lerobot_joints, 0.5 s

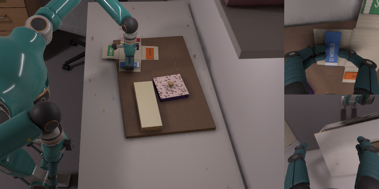R joints 61 122 -5 120 130 -100 -50, 335 -351 265, 0 0 -100, 0 100 0, 126, tips 0 -75 146, 12 74 147, -12 74 147. L joints 100 96 -82 116 -84 74 138, 450 354 25, 1 0 -100, -10 100 -1, 28, tips 0 24 130, 12 -21 131, -12 -21 131. Torso joints 381. Base. Camera 584 -793 1106, -4 66 -75, 99 10 4
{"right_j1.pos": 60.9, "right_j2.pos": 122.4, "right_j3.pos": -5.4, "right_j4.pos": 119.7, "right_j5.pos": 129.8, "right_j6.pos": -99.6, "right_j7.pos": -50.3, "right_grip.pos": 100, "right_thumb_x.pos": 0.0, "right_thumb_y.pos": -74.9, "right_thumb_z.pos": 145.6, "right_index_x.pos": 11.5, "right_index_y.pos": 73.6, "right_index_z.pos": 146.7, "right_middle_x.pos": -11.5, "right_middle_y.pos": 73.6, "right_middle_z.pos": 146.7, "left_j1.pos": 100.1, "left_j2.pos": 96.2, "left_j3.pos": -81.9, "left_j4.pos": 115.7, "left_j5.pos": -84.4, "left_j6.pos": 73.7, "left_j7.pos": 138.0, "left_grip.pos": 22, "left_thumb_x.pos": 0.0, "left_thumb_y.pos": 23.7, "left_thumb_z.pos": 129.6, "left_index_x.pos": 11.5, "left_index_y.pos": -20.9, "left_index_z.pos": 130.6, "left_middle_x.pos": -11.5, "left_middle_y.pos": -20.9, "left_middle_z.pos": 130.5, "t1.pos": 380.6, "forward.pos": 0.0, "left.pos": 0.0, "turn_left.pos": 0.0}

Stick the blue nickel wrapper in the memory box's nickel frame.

{"right_j1.pos": 60.9, "right_j2.pos": 122.4, "right_j3.pos": -5.4, "right_j4.pos": 119.7, "right_j5.pos": 129.9, "right_j6.pos": -99.6, "right_j7.pos": -50.3, "right_grip.pos": 100, "right_thumb_x.pos": 0.0, "right_thumb_y.pos": -74.9, "right_thumb_z.pos": 145.6, "right_index_x.pos": 11.5, "right_index_y.pos": 73.6, "right_index_z.pos": 146.8, "right_middle_x.pos": -11.5, "right_middle_y.pos": 73.6, "right_middle_z.pos": 146.8, "left_j1.pos": 99.5, "left_j2.pos": 95.7, "left_j3.pos": -82.1, "left_j4.pos": 115.4, "left_j5.pos": -85.0, "left_j6.pos": 73.0, "left_j7.pos": 138.1, "left_grip.pos": 25, "left_thumb_x.pos": 0.0, "left_thumb_y.pos": 26.7, "left_thumb_z.pos": 129.6, "left_index_x.pos": 11.5, "left_index_y.pos": -22.9, "left_index_z.pos": 130.9, "left_middle_x.pos": -11.5, "left_middle_y.pos": -23.9, "left_middle_z.pos": 131.0, "t1.pos": 380.6, "forward.pos": 0.0, "left.pos": 0.1, "turn_left.pos": 0.0}
